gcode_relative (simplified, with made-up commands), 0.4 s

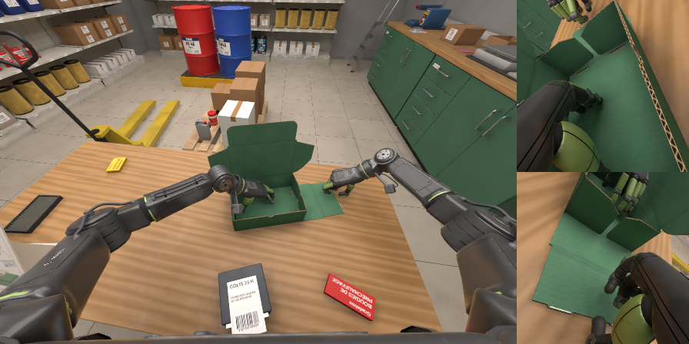R 511 -309 816, 0 10 -100, 8 99 10, 18, tips 17 24 106, 17 70 107, 6 43 74, -10 40 66, -22 39 60. L 467 -5 814, 1 -3 -100, -34 94 -3, 96, tips 15 13 122, 21 -104 125, 4 -109 125, -12 -107 122, -28 -104 102. Base. Head -1 48. Camera 99 -2 1414, 67 -1 -74, -2 -100 0

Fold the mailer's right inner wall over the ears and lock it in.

T1 G91 G1 X-0.3 Y0.3 Z-12.6 A0.0 B0.1 C0.1 S18.0
T2 G91 G1 X-0.1 Y-0.1 Z-0.3 A0.0 B0.0 C0.0 S89.0
T2 M100 (middle) 0.0 1.1 0.0
